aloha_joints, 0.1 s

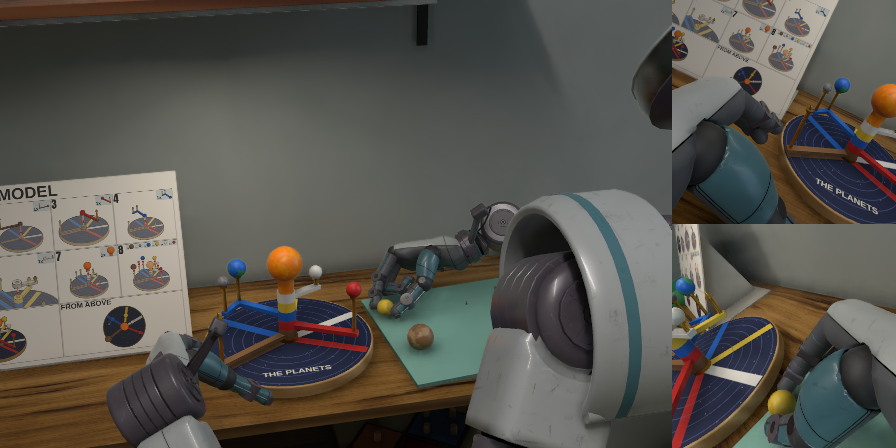R joints 99 25 -81 91 104 -34 26, 682 232 29, -53 64 -56, 78 63 -1, 12, tips 22 35 153, 23 80 155, 9 55 84. L joints 5 24 65 132 82 -74 33, 418 533 103, 48 -63 -61, -82 -57 -5, 119, tips 21 14 152, 30 -130 154, 6 -130 155. Torso joints 335. Base. Camera -573 572 757, 90 -18 -40, -20 -98 -2
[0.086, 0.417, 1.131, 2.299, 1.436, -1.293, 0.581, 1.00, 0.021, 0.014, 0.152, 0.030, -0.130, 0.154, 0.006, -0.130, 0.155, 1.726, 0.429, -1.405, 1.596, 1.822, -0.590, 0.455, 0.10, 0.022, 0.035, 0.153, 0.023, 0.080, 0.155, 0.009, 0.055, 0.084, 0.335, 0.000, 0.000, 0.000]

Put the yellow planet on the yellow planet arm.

[0.086, 0.417, 1.131, 2.299, 1.436, -1.293, 0.581, 1.00, 0.021, 0.013, 0.152, 0.030, -0.130, 0.154, 0.006, -0.130, 0.154, 1.729, 0.430, -1.404, 1.599, 1.821, -0.592, 0.460, 0.00, 0.022, 0.040, 0.152, 0.023, 0.075, 0.154, 0.009, 0.055, 0.084, 0.335, 0.000, 0.000, 0.000]
